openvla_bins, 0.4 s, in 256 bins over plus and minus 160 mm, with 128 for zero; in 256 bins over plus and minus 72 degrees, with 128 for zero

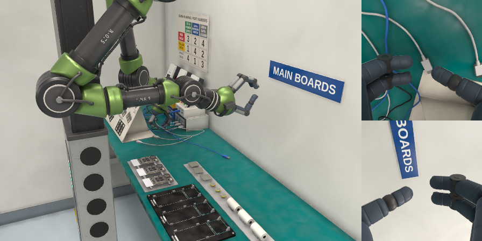R 236 -94 1012, 92 -31 25, -18 -88 -43, 21, tips 0 -20 129, 12 18 131, -12 19 131. L -106 40 1731, 3 91 42, -84 25 -48, 22, tips 0 20 129, 12 -19 130, -12 -19 130. Base. Camera 1557, 0 -93 -38

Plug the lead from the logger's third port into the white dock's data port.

128 128 129 128 128 128 42 128 128 128 128 128 128 128 128 128 117 133 140 125 118 126 46 128 128 128 128 128 128 128 128 128 128 128 128
